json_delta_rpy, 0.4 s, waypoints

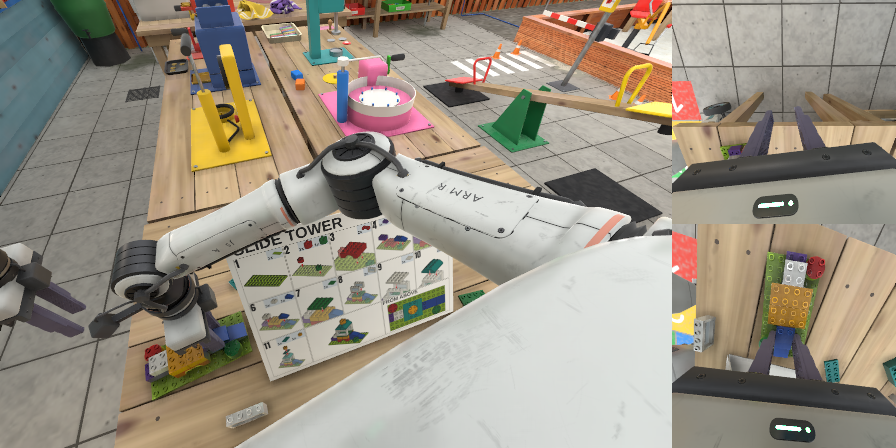R 410 92 47, 0 0 -100, 100 -3 0, 31. L 560 320 79, 0 0 -100, 100 -3 0, 41. Base. Head -29 50. Camera 137 -37 609, 56 -31 -77, -48 -88 0

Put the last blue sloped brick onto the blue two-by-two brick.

{"right": {"position": {"x": -1.9, "y": -3.5, "z": -18.0}, "grip": 0.16}, "left": {"position": {"x": 0.3, "y": -0.1, "z": -0.1}}, "base": {"forward": 0.0, "left": 0.1, "turn_left": 0.0}}
